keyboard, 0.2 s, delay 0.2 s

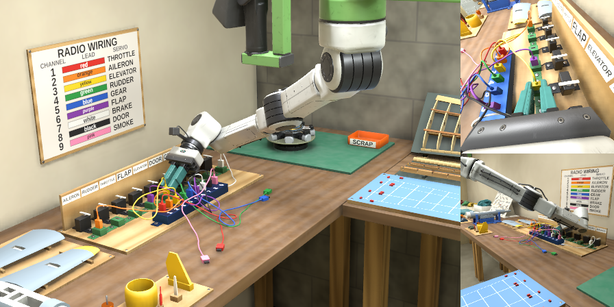R -201 707 1901, -46 57 -68, -83 0 56, 17. Base. Camera 756, -1 31 95, 100 3 0

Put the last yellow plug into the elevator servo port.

> z11
